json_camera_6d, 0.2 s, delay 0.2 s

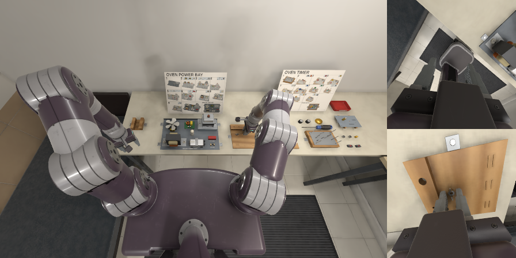R 357 20 989, 0 49 87, -1 87 -49, 21. L -329 90 754, 0 49 87, 88 -41 23, 64. Base. Camera 907, 0 -50 -87
{"right": {"position": [0.357, 0.020, 0.989], "rotation": [1.000, 0.008, 0.001, -0.006, 0.870, -0.492], "gripper": 0.021}, "left": {"position": [-0.329, 0.090, 0.754], "rotation": [-0.474, -0.767, 0.433, 0.881, -0.411, 0.235], "gripper": 0.064}, "base": [0.000, 0.000, 0.000]}

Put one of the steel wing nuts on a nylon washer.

{"right": {"position": [0.358, 0.023, 0.995], "rotation": [1.000, 0.000, 0.000, 0.000, 0.870, -0.494], "gripper": 0.021}, "left": {"position": [-0.329, 0.091, 0.754], "rotation": [-0.474, -0.767, 0.433, 0.881, -0.411, 0.235], "gripper": 0.064}, "base": [0.000, 0.000, 0.000]}
